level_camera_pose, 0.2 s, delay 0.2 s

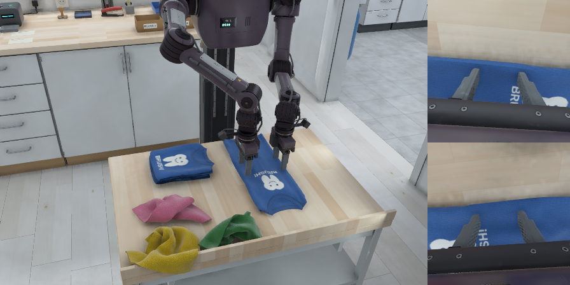R 126 879 1133, 0 100 0, -27 0 96, 59. L 258 880 1172, 0 100 0, 27 0 -96, 60. Base. Camera 1713, 1 56 83, 100 -2 0
R531720533500600500473500596059 L564720543500600500527500404060 B500500500

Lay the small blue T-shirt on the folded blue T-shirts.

R532721534500600500473500596059 L564721543500600500527500404060
